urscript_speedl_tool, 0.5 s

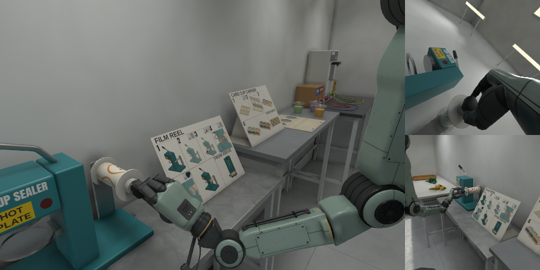R -162 338 550, -77 0 64, -28 -90 -34, 20, tips 20 30 148, 20 84 150, 8 53 83, -14 49 74. Base. Camera 1297, 0 32 95, 100 1 0

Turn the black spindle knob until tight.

speedl(in_tool([0.000, 0.001, 0.000, -0.01, 0.00, 0.74]), a=5)
rq_move(245)
set_thumb([0.000, 0.000, 0.000])
set_index([0.000, 0.000, 0.000])
set_middle([0.000, 0.001, -0.008])
set_ring([0.000, 0.004, -0.010])
set_base([0.000, 0.000, 0.000])
